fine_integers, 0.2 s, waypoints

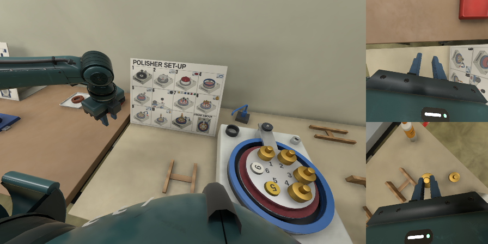R 270 -493 912, -28 -45 -85, -84 54 -1, 15. L 392 345 934, 10 33 -94, 96 -26 1, 27. Base. Head 12 45. Camera 109 17 1264, 69 15 -71, 21 -98 0
27036,-49322,91205,12615,-23123,3682,1496,39181,34525,93373,-23092,-17682,-4181,2717,0,0,0,2101,7850

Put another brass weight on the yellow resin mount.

27727,-48766,91609,12864,-23050,3633,7,39176,34543,93362,-23093,-17686,-4177,2717,-1,-10,0,2097,7846
